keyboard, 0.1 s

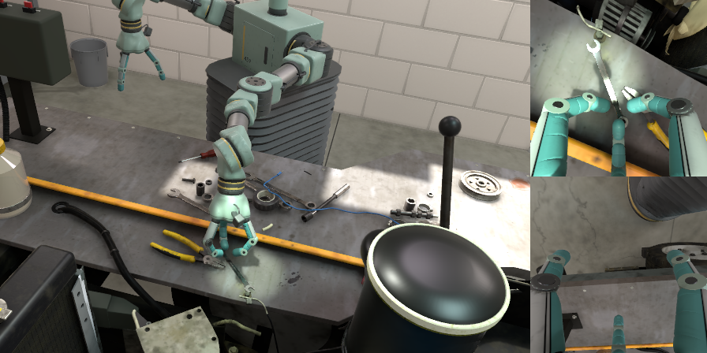R -348 674 1376, 0 100 0, 65 0 -76, 142, tips 0 -82 147, 71 41 147, -71 41 147. L -19 796 759, 0 93 -37, -72 -26 -64, 28, tips 0 21 133, 19 -11 133, -20 -11 133. Camera 796, 5 60 80, 100 -9 0

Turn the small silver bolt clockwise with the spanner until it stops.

L> a2 w3 i1 q3 j1 x1
